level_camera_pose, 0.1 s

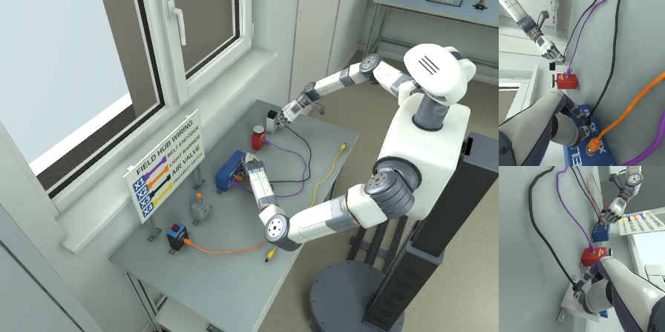R 157 1151 1400, -52 80 30, -51 -1 -86, 0, tips 16 36 123, 17 59 125, 6 45 63, -10 43 56, -22 42 51. L -27 1151 1078, -56 76 33, -51 1 -86, 1, tips 17 -35 124, 16 -57 125, 6 -45 63, -10 -43 56, -22 -42 51. Base. Camera 1201, 0 72 69, 100 0 0
R539788600448580530449499414000t500500500i500500500m500500500r500500500l500500500 L493788519444576533449501414001t500500500i500500500m500500500r500500500l500500500 B500500500

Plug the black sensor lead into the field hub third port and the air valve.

R540788599448580530449500414000t501527488i505471486l501499501 L494788519444576533450500413001t502472487i506530484
